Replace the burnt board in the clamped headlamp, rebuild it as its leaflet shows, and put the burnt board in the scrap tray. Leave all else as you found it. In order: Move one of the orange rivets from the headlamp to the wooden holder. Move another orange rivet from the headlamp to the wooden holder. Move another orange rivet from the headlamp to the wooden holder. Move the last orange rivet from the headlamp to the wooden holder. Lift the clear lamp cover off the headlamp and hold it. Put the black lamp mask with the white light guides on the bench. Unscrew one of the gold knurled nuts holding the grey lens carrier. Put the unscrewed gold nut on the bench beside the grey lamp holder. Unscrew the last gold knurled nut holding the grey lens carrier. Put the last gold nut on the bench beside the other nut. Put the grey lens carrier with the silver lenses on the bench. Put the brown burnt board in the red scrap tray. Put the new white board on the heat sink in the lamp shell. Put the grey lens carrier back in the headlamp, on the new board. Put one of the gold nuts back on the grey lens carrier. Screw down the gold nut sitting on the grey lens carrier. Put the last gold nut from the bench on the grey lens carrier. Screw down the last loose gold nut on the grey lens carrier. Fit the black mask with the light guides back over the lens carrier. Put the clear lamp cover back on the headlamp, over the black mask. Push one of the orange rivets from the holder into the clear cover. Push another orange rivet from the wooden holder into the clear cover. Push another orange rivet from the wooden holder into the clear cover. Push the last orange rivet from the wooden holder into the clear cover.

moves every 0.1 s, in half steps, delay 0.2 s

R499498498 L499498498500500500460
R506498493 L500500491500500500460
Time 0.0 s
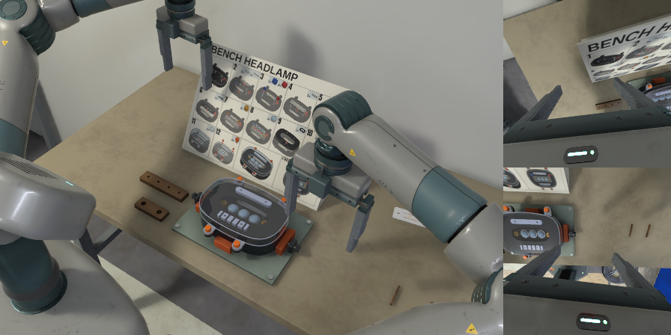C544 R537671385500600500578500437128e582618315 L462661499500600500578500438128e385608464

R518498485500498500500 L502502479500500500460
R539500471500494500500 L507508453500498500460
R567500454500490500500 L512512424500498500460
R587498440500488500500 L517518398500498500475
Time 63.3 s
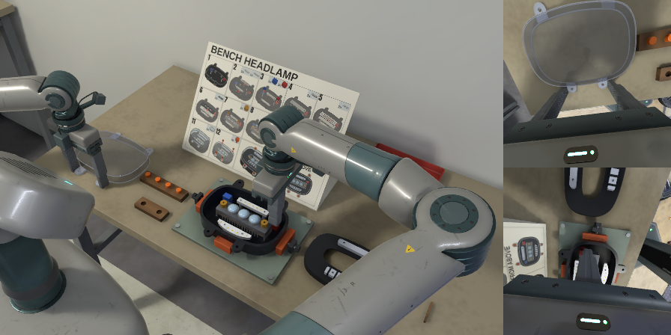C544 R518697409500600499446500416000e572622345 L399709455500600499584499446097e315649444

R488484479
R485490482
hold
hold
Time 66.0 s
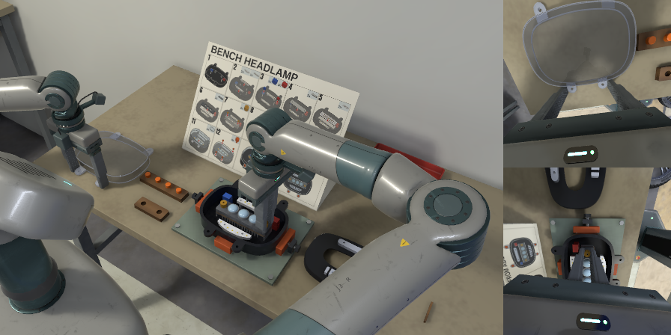C544 R512697408500600500436500423014e570620346 L399709455500600500584500446097e315649444

R501492497502466499500
hold
hold
R501498497500498500500
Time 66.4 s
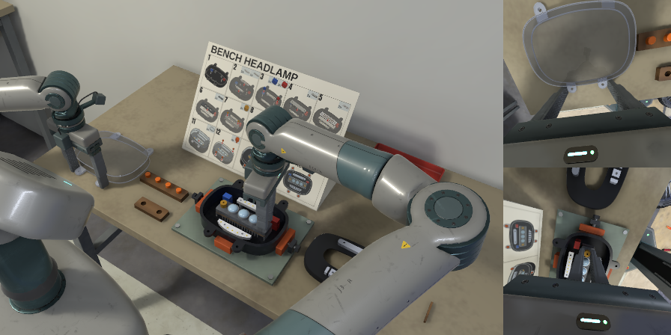C544 R512696408500600500458500409014e570621347 L399709455500600500584500446097e315649444

hold
hold
hold
R499486498
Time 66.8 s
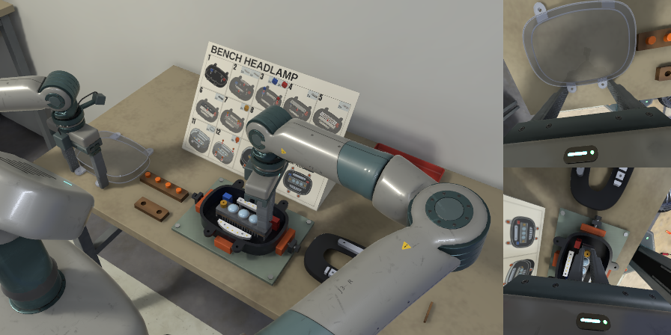C544 R512696408500600500461500408014e570622347 L399709455500600500584500446097e315649444

R501472493
R507456477500504500500
R519452454500508500500e514468454
R530474422500514500500
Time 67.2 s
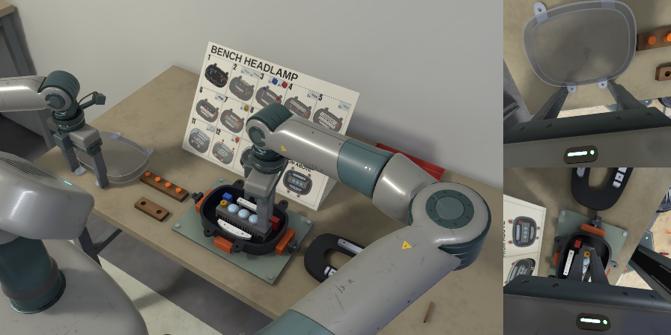C544 R512693408500600500461500408014e570621346 L399709455500600500584500446097e315649444

R540504396500518500500
R547530382500520500500
R547544382498520501500
R536562402498516501500
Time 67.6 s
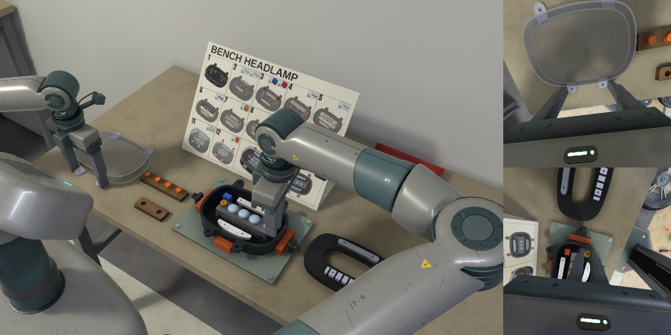C544 R517690396500600501454501411014e574617336 L399709455500600500584499446097e315649444

R526574431498512501500e531544448
R513572461e519540478
R507558481e510528493
R501542493e504524505
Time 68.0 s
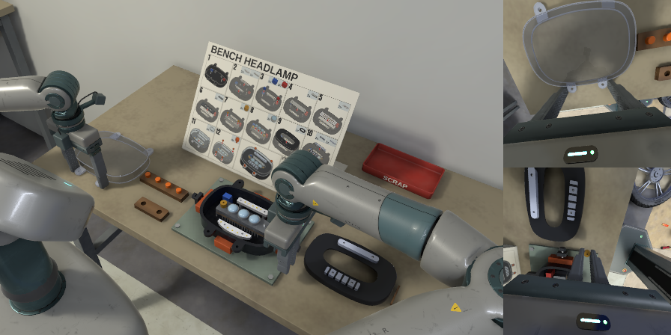C544 R523700381500600501446500416014e582623322 L399709455500600500584500446097e315649444

R500528496
R501516497
L501496497
hold
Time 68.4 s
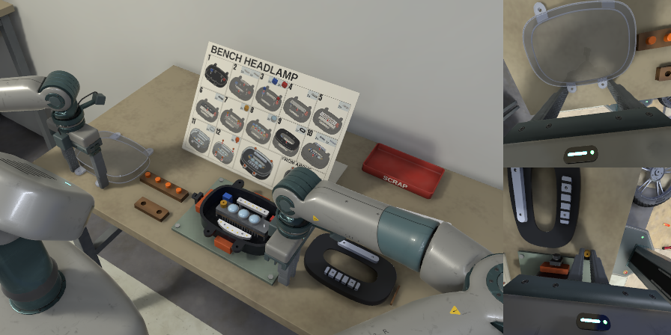C544 R523708380500600500446500416014e583627321 L399709455500600500584500446097e315649444

R499500498
hold
hold
R499500498500500500511
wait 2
